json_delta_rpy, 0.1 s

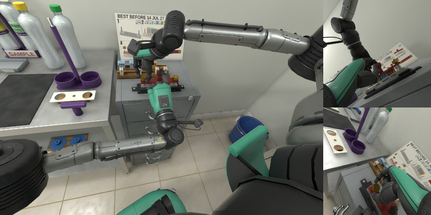R 524 -211 924, 1 0 -100, 98 19 1, 16, tips 11 25 124, 20 67 125, 6 45 66, -10 41 59, -22 41 53. L 474 -256 895, 86 -25 -45, -44 10 -89, 0, tips 32 -78 94, 28 -110 121, 6 -40 64, -10 -37 59, -22 -38 55. Base. Head -31 40. Camera 157 -43 1223, 51 -40 -76, -50 -86 10

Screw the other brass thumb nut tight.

{"right": {"grip": 0.06, "thumb": {"thumb_x": -1.8, "thumb_y": 2.6, "thumb_z": 0.1}, "index": {"index_x": 1.7, "index_y": -2.7, "index_z": 0.1}, "ring": {"ring_x": 0.0, "ring_y": -0.1, "ring_z": 1.2}, "little": {"little_x": 0.2, "little_y": 0.0, "little_z": 1.0}}}
